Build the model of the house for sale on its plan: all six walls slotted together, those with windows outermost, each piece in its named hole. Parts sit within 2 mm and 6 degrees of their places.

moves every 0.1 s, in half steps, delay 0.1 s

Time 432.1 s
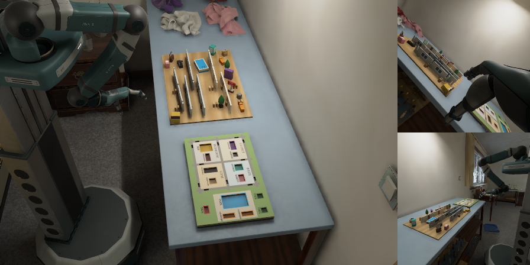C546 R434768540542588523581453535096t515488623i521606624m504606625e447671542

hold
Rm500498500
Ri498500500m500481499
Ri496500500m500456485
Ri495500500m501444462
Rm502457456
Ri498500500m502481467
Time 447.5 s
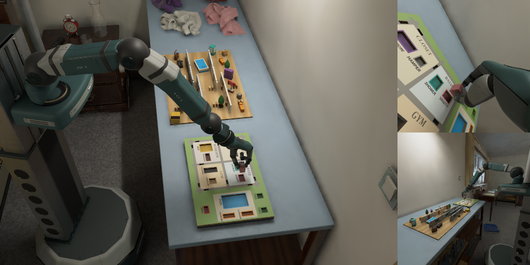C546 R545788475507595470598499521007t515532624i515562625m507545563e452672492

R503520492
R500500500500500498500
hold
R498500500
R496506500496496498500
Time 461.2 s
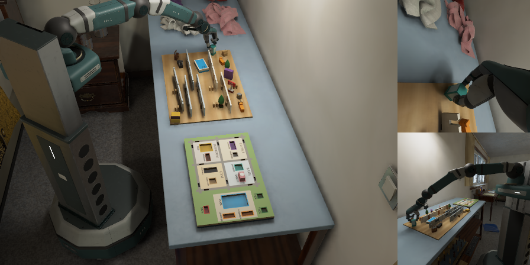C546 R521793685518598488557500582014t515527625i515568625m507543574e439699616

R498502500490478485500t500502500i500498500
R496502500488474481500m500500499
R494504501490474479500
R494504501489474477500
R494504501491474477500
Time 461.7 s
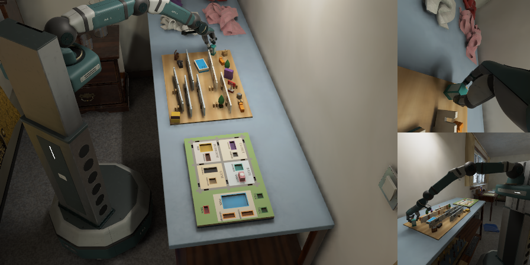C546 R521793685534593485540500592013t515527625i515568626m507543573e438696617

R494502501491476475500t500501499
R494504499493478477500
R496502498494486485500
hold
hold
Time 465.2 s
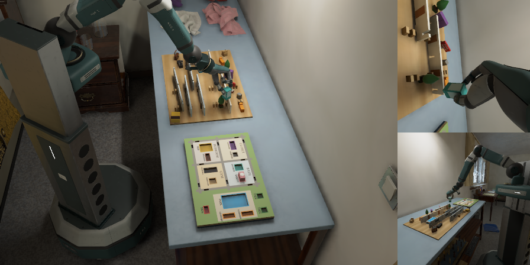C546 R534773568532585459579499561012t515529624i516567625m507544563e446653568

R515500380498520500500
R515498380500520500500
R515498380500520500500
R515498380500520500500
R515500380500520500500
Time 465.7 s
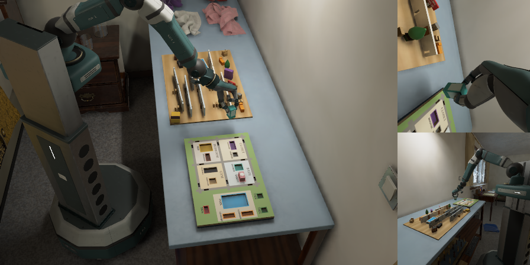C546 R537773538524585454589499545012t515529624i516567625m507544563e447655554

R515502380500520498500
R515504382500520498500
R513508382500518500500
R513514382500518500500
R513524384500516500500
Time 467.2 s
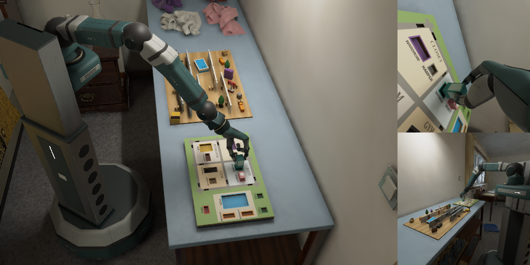C546 R543788486511585449598499519012t515529624i516567625m507544563e450681529

R498508498500502498500
R498512498
R498512500t502510498i500490498
R500508500
R500508500
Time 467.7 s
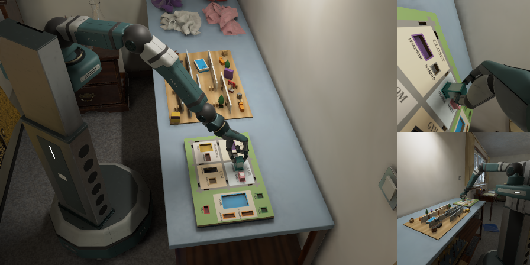C546 R543790486512585449598498519012t516529624i515567625m507544563e451682529

R500510500
R500512502498496500500
R500510504496496500500
hold
hold
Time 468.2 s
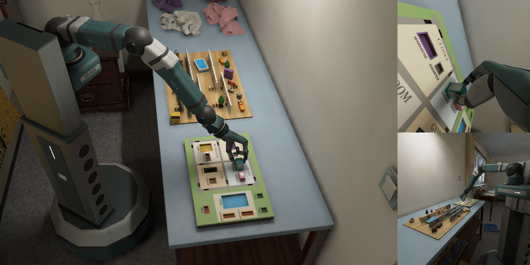C546 R543793486512585448598498520012t516528624i515567625m507544563e451685529

hold
Rt500508498i501493498
Rt500503499i500498499
Rt500499500i500501500
Rt500497500i500503500
Rt500496500i500503500
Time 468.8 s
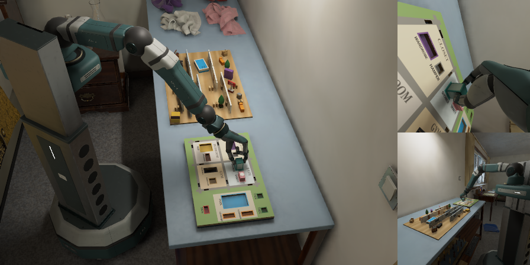C546 R543793486512585448598498520014t516527624i515568625m507544563e451685529

hold
Rt500497500i500501500m500500502
Rm500499506
Rt500499500m500498507
Rm499499507
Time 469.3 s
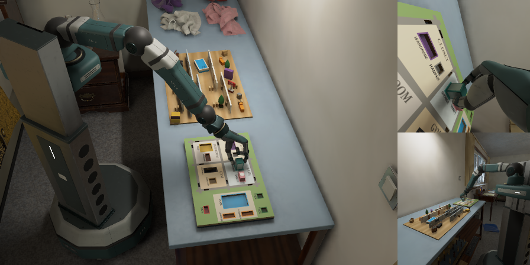C546 R543793486512585448598498520019t515523624i515571625m507544567e451685529

R500498500m500500503
R500488500m500500502
R500476500m500500502
R500466500
R500464500m500501502
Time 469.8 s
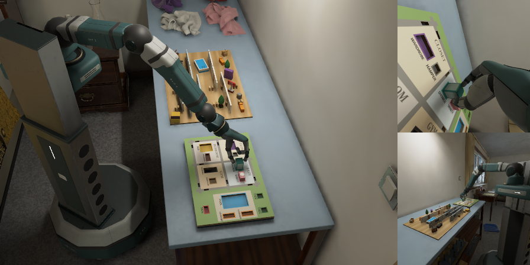C546 R543789486512585448598498520019t515523624i515571625m507543572e451683529

R500476500
R500490500
hold
hold
R497488530500496500500t500504499i501496499
R497476565500490500500t501516496i502485496m500500498
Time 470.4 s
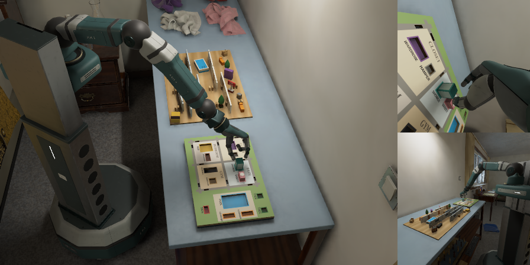C546 R543785486512585448598498520019t515523624i515571625m507543574e450679530

R496476593498486500500t500506499i501495499m499500500
R496486607498484500500t501517496i502485496m500500498
R497494615500482500500t500499501i500501501m500500501
R497496617500482502500t501511497i501490497m500500499
R495498617498480502500t499489503i498510503m500500502
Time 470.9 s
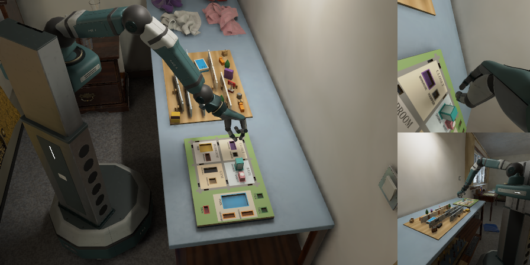C546 R542781509519584449595498532000t516538621i517557622m506543572e451669539

R495498617498480500500
R497500619500480500500
R497500619500480500500
R495500619500480500500
R495500619498478500500
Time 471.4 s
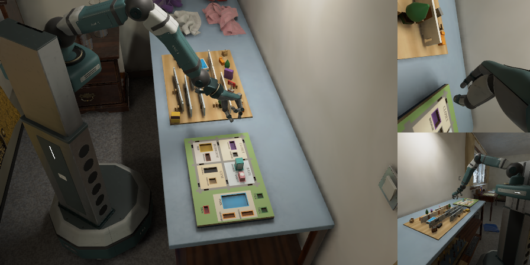C546 R542781538527584452588499548012t515528624i515566625m507543574e452664553

R495500619498478500500
R497500617500480500500
R495500617500480500500
R495502619500478500500
R495500619500478500500
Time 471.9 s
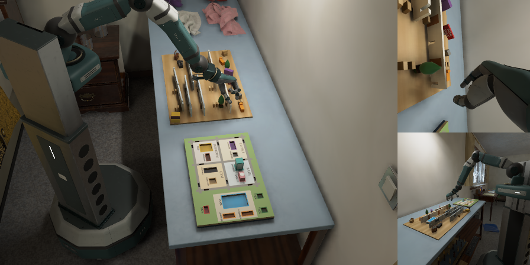C546 R541781568536583457577500564013t515527624i515566625m507543574e451663567

R495500619500480500500
R495500619500480498500
R495502617500480498500
R495502617500480500500
R495502619500480500500
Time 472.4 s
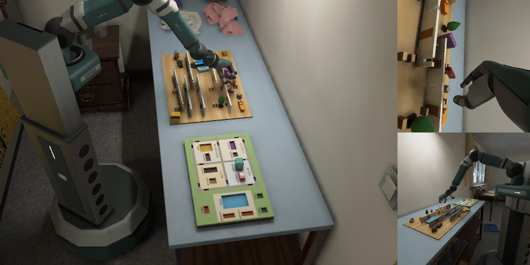C546 R541781598543583464564500577013t515527624i515566625m507543574e450665580

R495506619500480500500
R495512617500480500500
R496524603500484500500
R496532587500486498500
R496524553
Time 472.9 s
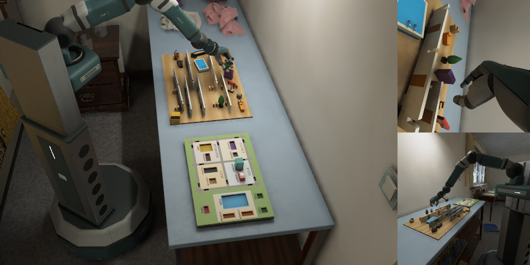C546 R540784626549582471551501586013t515527624i515566625m507543574e449672593

hold
hold
hold
R498502502500500500500
hold
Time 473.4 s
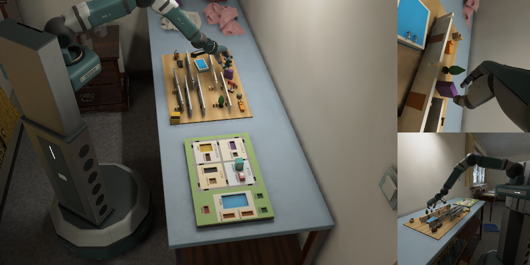C546 R540787633550582473548500588013t515527624i515566625m507543574e449676596

hold
R500500500
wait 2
R500516500500502502500
R500530500
R502534500
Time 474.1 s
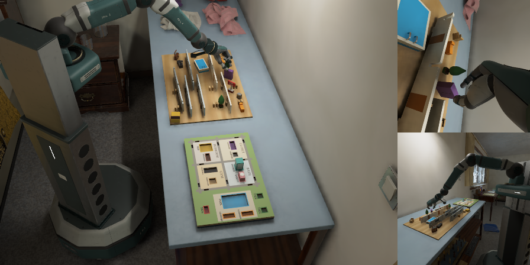C546 R540788633550582473548500588013t515527624i515566625m507543574e449677596

R502524500
R500512500
hold
hold
R500500500
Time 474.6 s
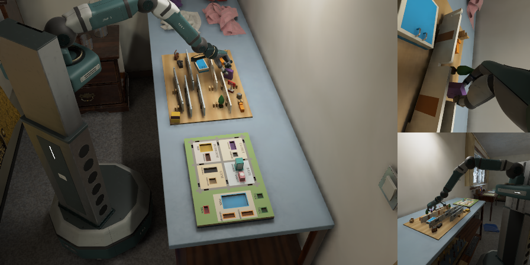C546 R540793633549583473548500588013t515527624i515566625m507543574e450682597

hold
hold
R500498498
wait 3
Rt500506500i500496500
hold
Ri500496500
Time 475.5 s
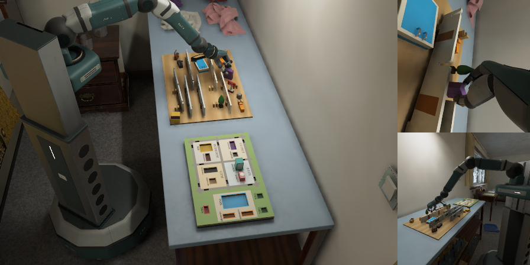C546 R540793633549583473548500588010t515529624i515565625m507543574e450681597

Rt500505500i500496500
Rt500501500i500499500
Rm500500499
R500500500502502502500t500500499
R502500500505508508500
R504500500510516515500m500500499
R504498500512520519500t500502500
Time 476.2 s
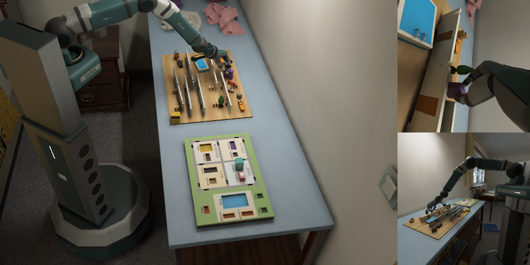C546 R540793633547584473550500587007t515532624i515563625m507544573e450681597

R504498500512522521500
R504498500514522519500
R506498499514522517500i500499500
R506500499514524517500
R504500498514522515500
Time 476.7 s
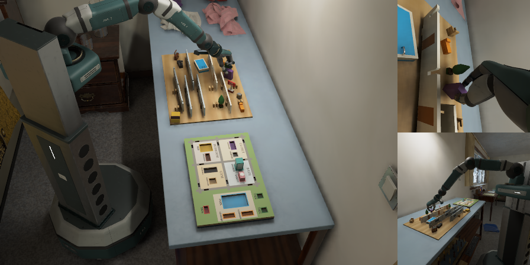C546 R540793633528593476565500576006t515532625i515563626m507544573e450683596

R502500498509514509500
hold
hold
Rt501503499i501497499
R500496500t501507498i501493498m500500498
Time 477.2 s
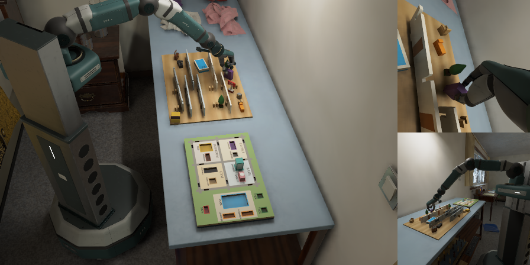C546 R541793633519596480573500568006t515532625i515563626m507544573e451684595

R500474498500500500500t501509497i501491497m500500497
R499448492m500500497
R498428468500504500500i501491498m500500497
R499422442500508500500m500500497
R501434415500514500500m500500497
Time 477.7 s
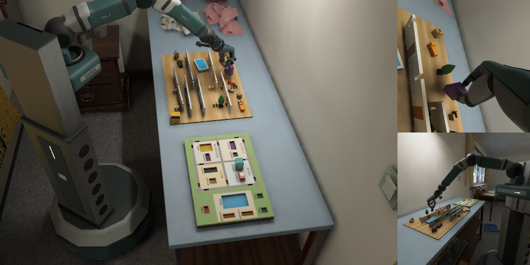C546 R540783629519596479574500567005t515534624i515562625m507544569e450676594

R501452397500516500500
R499470387500518500500m500500497
R501480383500518500500
R501488381500518500500
R501494381498518500500m500501498
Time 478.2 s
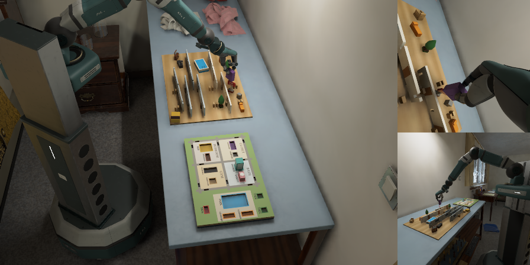C546 R540773602516596478583499555005t515533624i515562626m507544565e448661582

R500498379498518500500
R500498379500520500500
R500500379500520500500
R500500379500520500500
R500500379498520498500
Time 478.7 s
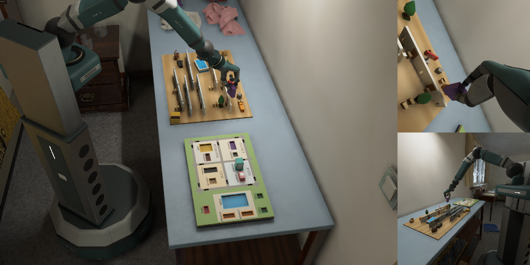C546 R540772573512596475591499540005t515533624i515562626m507545564e448657568

R500500379500520498500
R500502379500520500500
R500504379498520500500
R499508379498518500500
R499514379498520500500
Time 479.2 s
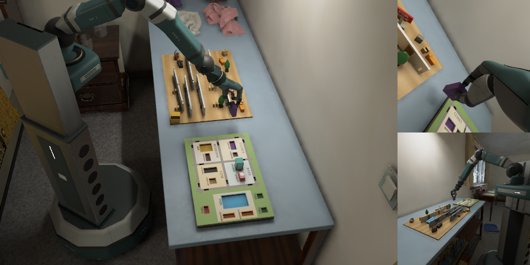C546 R539773543508596473597499524005t515533624i515562626m507545564e448657555

R499526383500518500500
R500540391500518498500
R499560418500512498500
R498570446500508500500
R499550474
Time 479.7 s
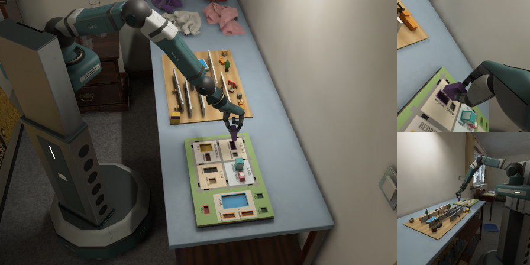C546 R539783518504596472600499510005t515533624i515562626m507545564e450666542

hold
hold
R498500500500500498500
hold
hold
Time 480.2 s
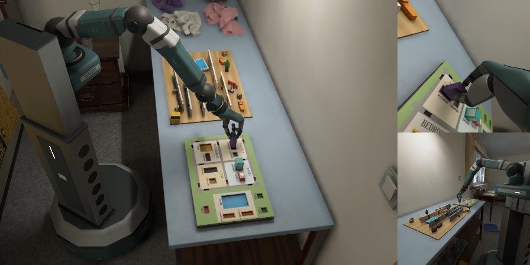C546 R539788515504596471600498508005t515533624i515562626m507545564e452671540

R498504502496494496500
R498510504491490495500
R498514504
R500512502
R500510500
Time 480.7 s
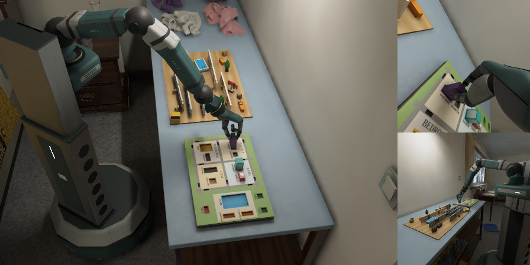C546 R539790516507594468599497513005t515533624i515562626m507545564e452672540

R500510500
R500510498502502498500i502491497m500500499
R500510498504506498500
hold
hold
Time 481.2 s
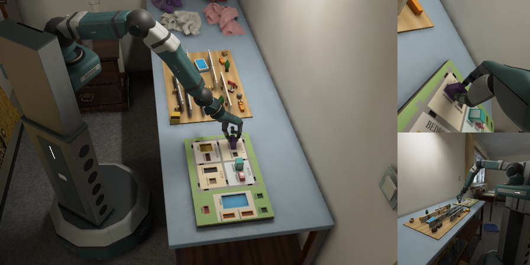C546 R539792515508595469599495510005t515533624i516561625m507545563e453674540

R500500500
hold
Rt501506499i501493498
Rt500502499i500498499
Rt500499500i500501500
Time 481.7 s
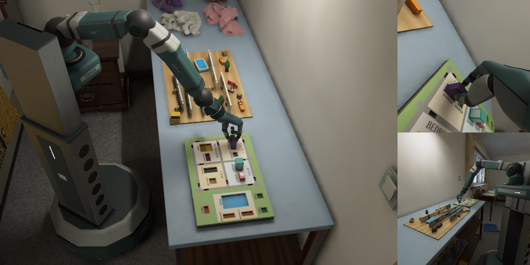C546 R539792515508595469599495510006t515533624i516561625m507545563e453675540

Rt500497500i500503500
hold
hold
Rt500499500m500499503
Rt500499500i499501500m500499506
R500496500m499500507
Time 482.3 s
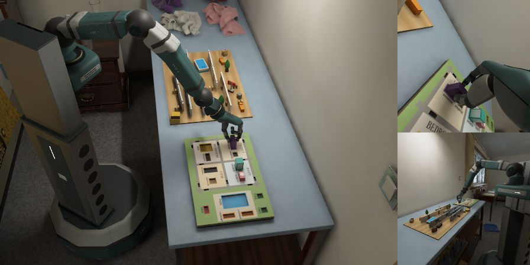C546 R539792515508595469599495510010t515530624i516564625m507545563e453675540

R500488500t500499500
R500478500m499501504
R500468500m500500502
R498464500m500500502
R498474500m500500502
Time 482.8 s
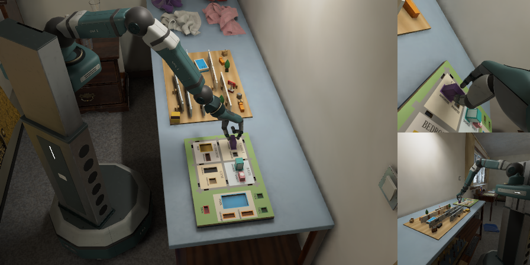C546 R539789515508595469599495510011t515529624i515566625m506544571e452672540

hold
Rm500500502
hold
R501498506t500499500
R505492530500494500500m500499501
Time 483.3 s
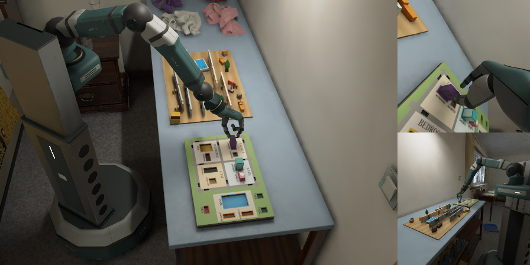C546 R539785515508595469599495510011t515529624i515566625m506544573e451669540

R509488559500490500500
R512490585498484502500
R513494599498480502500
R516496605498480502500
R516498607498480500500
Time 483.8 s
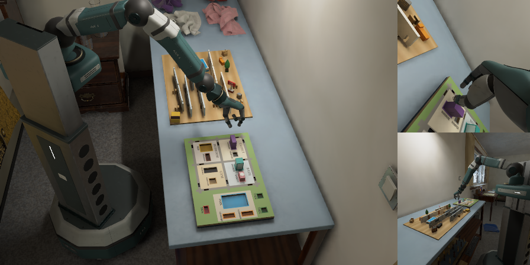C546 R541783531510595469598496520012t515528624i515566625m506543574e452667548

R516498607498478500500
R516500607498478500500
R516500609498480502500
R514502609498480502500
R514502607498478500500
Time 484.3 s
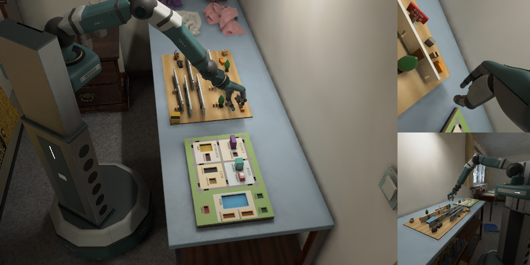C546 R546783557515594470593498538012t515528624i515566625m506543574e453668560

R514506607498480500500
R516506609498480500500
R514512605498482500500
R512524593498484500500
R508532576498488500500
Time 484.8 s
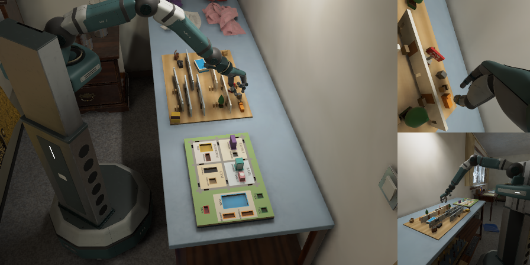C546 R550785584519594470584500554012t515528624i515566625m506543574e454673573

R505524546500492500500
hold
hold
hold
R498506502493490493500
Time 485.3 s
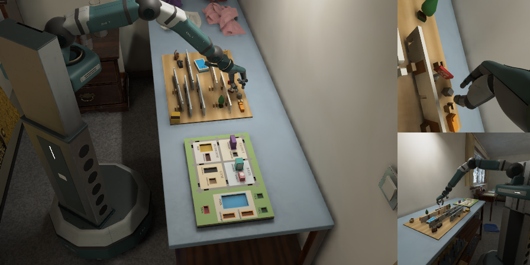C546 R551789594521593471581500559012t515528624i515566625m506543574e455679578

R496512502487482487500
R496526502487482489500
R498538500493490493500
R500540500498496496500
R500530500
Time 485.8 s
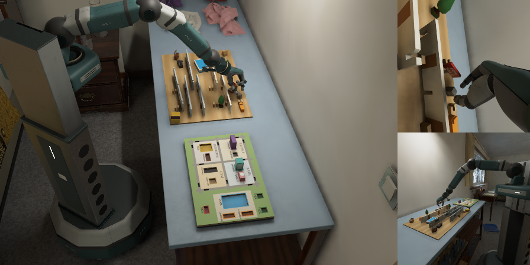C546 R551794594530589467574500567012t515528624i515566625m506543574e456682578

R500514500
hold
hold
Rt500504500i500495500
hold
Rt500504500i500495500
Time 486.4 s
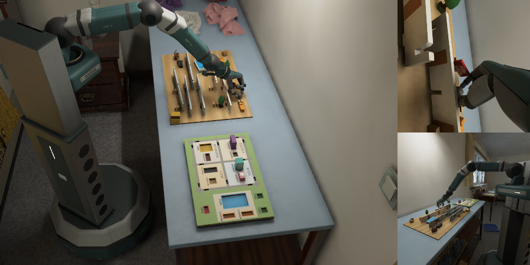C546 R551798594531589466574500567011t515529624i515565625m506543574e456685578

Rt500504500i500495500
Rt500501500i500499500
Rt500499500i500499499m500500499
R500500500500502502500
R502500500507508505500
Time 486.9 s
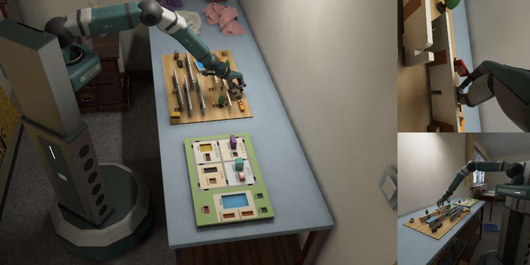C546 R551798594531589466574500567006t515531624i515561626m506543574e456685578

R504500500511514511500t500502500i500499500m500500499
R504500500515520512500
R502502498515520510500m500500499
R502502498509512507500
hold
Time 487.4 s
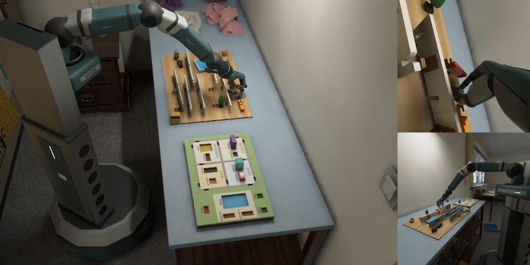C546 R551798594520594472582500557006t515531625i516560625m506543573e456687578

hold
Rt501501499
Rt501503499i500497500
Rt501507498i501493498m500500498
R500494500t501508498i501492498m500500497
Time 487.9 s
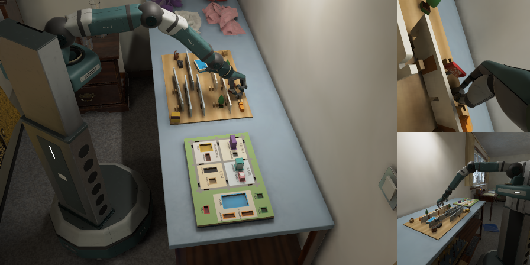C546 R551798594518595473583500556006t515531624i516560626m506544573e457687578

R500474498t501509498m500500497
R499448492500502500500m500500497
R496428468500506500500m500500497
R493422440500510500500m500500497
R490436415500514500500
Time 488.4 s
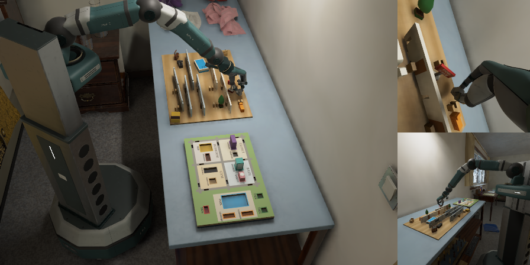C546 R551789592518595473584500555004t515533624i516559626m506544568e455679576

R490454396500516500500m500500497
R489472386498516500500
R489480383498516500500
R489490381498518500500m500501498
R488494379500518500500
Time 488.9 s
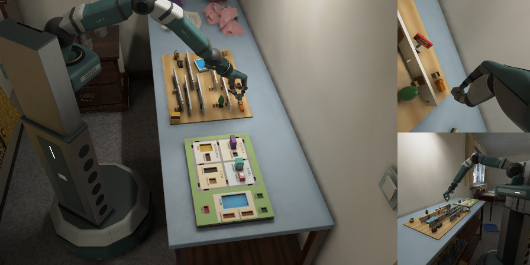C546 R548778567515594470590500543004t515533624i516559626m506544565e453666565

R488498379498518500500
R488498379498518498500
R488500379498518498500
R489500381498518500500
R489504381498518500500
